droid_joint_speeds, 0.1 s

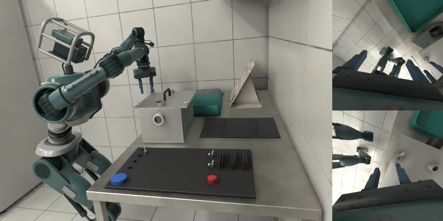R joints 116 -3 -89 77 -65 95 -35, 392 101 203, 0 0 -100, 90 44 0, 44. L joints 158 64 -119 106 -54 114 -108, 327 330 302, 0 0 -100, 49 -87 0, 110. Torso joints 265. Base. Camera 709 -1210 464, -16 95 -27, 98 14 -10

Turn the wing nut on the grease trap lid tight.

[-0.01, -0.19, 0.07, -0.08, -0.02, -0.01, -0.20, 0.60, 0.00, 0.00, 0.00, 0.00, 0.00, 0.00, 0.00, 0.00, 0.000, 0.000, 0.000, 0.00]
